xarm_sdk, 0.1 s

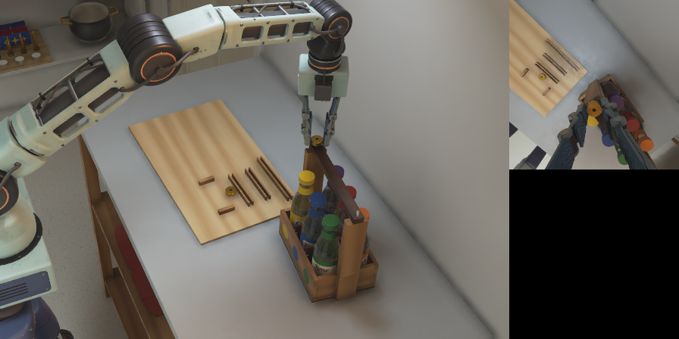R 684 -2 274, 1 0 -100, 89 -46 1, 26. Base. Camera 35 -1055 1309, 32 66 -68, 91 -41 3
arm.set_servo_cartesian([684.1, -1.8, 274.2, 179.6, -0.4, 62.3])
arm.set_gripper_position(158)
base.move(0.0, 0.0, 0.0)

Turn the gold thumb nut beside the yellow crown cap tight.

arm.set_servo_cartesian([684.1, -0.8, 274.4, 180.1, -0.4, 36.3])
arm.set_gripper_position(0)
base.move(-0.1, 0.0, 0.0)
